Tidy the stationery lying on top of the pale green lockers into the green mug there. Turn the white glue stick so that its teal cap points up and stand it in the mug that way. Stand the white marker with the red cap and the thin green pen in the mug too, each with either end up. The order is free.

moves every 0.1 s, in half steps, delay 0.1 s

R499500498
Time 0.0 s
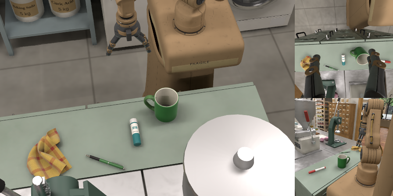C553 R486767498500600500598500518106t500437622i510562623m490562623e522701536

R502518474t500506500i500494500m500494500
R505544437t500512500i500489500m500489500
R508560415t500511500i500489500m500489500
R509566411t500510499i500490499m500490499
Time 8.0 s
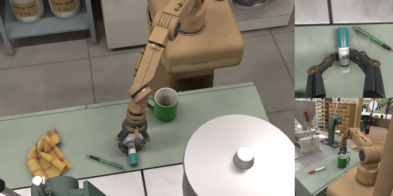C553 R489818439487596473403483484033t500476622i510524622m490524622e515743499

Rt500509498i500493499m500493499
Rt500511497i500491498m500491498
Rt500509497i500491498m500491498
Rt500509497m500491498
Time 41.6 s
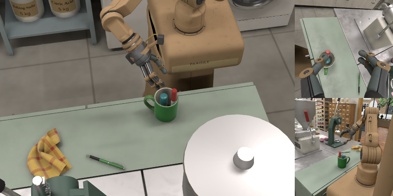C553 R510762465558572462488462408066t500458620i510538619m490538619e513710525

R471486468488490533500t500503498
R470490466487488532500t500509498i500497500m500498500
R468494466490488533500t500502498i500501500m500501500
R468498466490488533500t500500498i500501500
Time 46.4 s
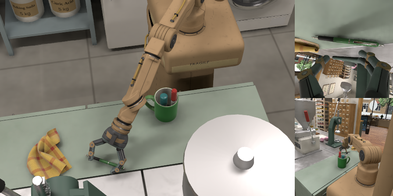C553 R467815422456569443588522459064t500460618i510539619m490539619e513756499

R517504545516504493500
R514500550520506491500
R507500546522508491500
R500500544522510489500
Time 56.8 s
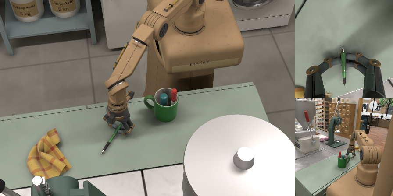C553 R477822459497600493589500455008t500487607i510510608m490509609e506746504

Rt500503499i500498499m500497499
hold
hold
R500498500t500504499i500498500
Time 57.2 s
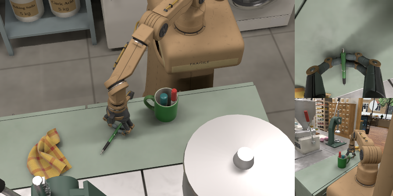C553 R477822459497600493589500455007t500488608i510510608m490509609e506746504

R500492500
R499486498t500505497i500497499m500496499
R499480498t500506497i500496499
R501470502
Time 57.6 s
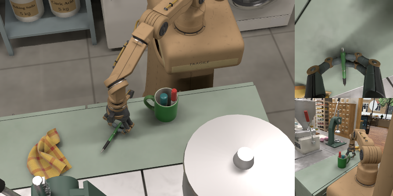C553 R477820459497600493589500455006t500488608i510509608m490508609e506744504

R503462503
R506460506498508494500t500506496
R509460508496516487500
R510462511494524481500
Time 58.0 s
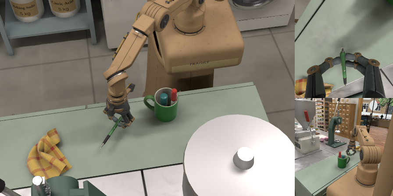C553 R478811460501600491586495450006t500488609i510508609m490508609e506737506

R511464513493528479500
R515464514493528477500
R518466515492528475500
R518468517493528473500
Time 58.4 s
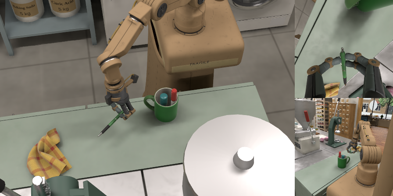C553 R482803463515597484572478434006t500488609i510508609m490508609e504729511

R518468517495528472500
R518468517497526472500
R520470517497526472500
R522472516499524471500
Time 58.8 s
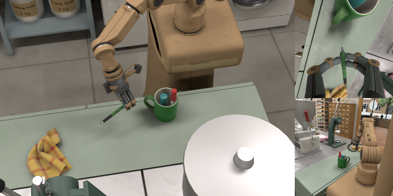C553 R486796467531592475550462422006t500488609i510508609m490508609e503724516

R523472518498524469500
R523472518500524468500
R523472518500522468500
R524474515500520468500
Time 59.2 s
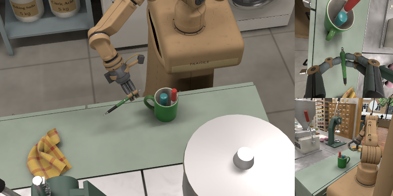C553 R492789471546583467525453415006t500488609i510508609m490508609e502720521

R524474515502520468500
R526474515503518465500
R526474515503518465500
R526474515503516465500
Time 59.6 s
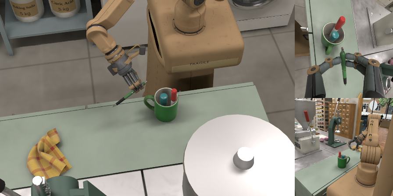C553 R497783474560570460500451413006t500488609i510508609m490508609e501718525

R527474512505516465500
R527474512505514465500
R527474512505512465500
R526474510507512464500
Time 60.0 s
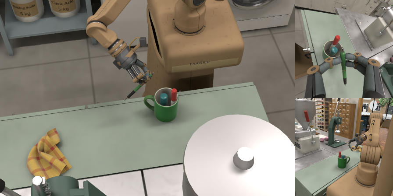C553 R504777477571554455477457413006t500488609i510508609m490508609e500717527

R528476508507512462500
R530476507507510462500
R529474505509508463500
R530474503509506463500
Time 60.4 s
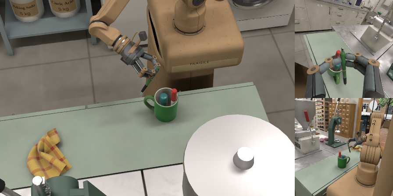C553 R510770479580535451460471413006t500488609i510508609m490508609e500717528

R532476502509506463500
R533478498511504463500t500507495m500497500
R532480494509502463500
R528494489507502470500
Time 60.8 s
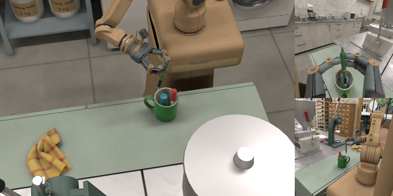C553 R517765479585516450451490413006t500488609i510508609m490509610e500718527

R523506488506502479500
R514508491505500488500
hold
hold
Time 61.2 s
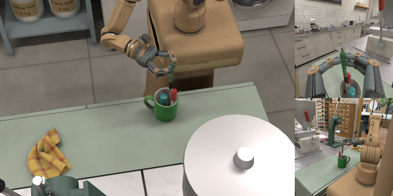C553 R521766477586508450450498413006t500488609i510508609m490509610e499720525

hold
R499508498505502496500
R499522498510502492500
R499548498508500493500
R499572498
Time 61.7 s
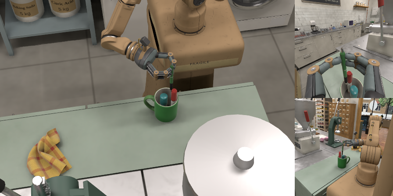C553 R521771477586507450449504414006t500488609i510508608m490509610e497724523

R499584498
R501582497
R501560497
R500536500
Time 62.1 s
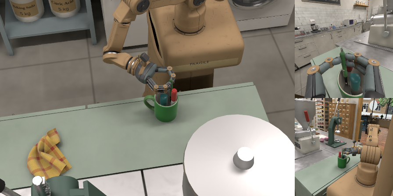C553 R521788477586506450450505414006t500488609i510508608m490509610e492737520

R500516500
hold
hold
R499500498
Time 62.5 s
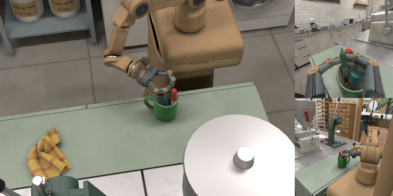C553 R521790477586507450450505414006t500488609i510508608m490509610e492738520

Rt500505496i500499500m500497499
Rt500502499m500499500
Rt500499500i500501500m500501500
Rt500499500
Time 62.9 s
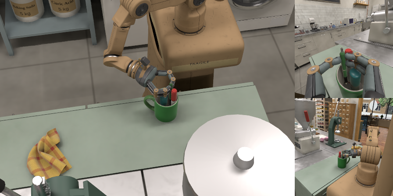C553 R521790477586507450450505414007t500488609i510508609m490509610e492738520

Rt500498500i500502500m500502500
Rt500497500i500503500m500503500
Rt500494499i500506500m500507500
Rt500494499i500508500m500509499
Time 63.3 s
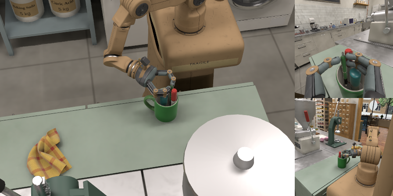C553 R521790477586507450449505414013t500484609i510512609m490512610e492738520

hold
Rm500504500
Rm500501500
Ri500501500
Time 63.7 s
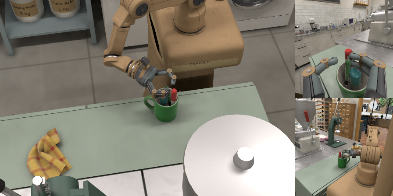C553 R521790477586507450450505414024t500480608i510518609m490519609e492738520

R499498498
R499480498
R499462498t500498500i500503500m500503500
R498444501t500492501i500509500m500508500
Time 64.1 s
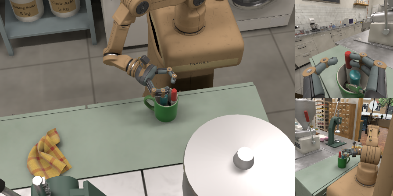C553 R521785477586507450449505414025t500480608i510519609m490519609e493735520

R493434504i500508500
R478432511
R463438521t500498500
R446450528
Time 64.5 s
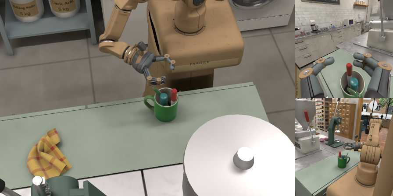C553 R516771480586508450449505414040t500472609i510526609m490526609e495725526

R441464532t500500499
R461480521
hold
R499500498500500500500
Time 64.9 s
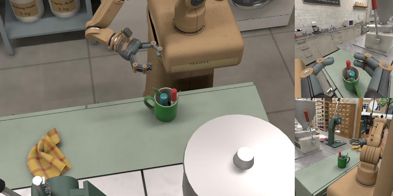C553 R508766485586508450449505414040t500472608i510527609m490527609e493724530

hold
hold
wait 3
R501500496
hold
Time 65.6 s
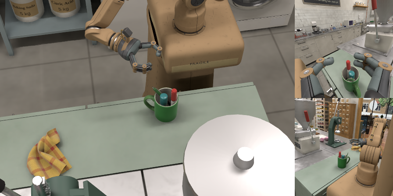C553 R508766485586508450449505414040t500472608i510527609m490527609e493724530

R499500498
hold
hold
hold
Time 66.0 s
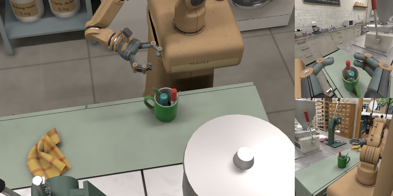C553 R508766485586508450449504414040t500472608i510527609m490527609e493724530

hold
hold
hold
hold
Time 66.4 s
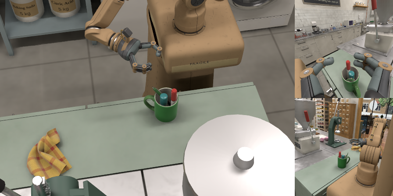C553 R508766485586508450449505414040t500472608i510527609m490527609e493724530

done
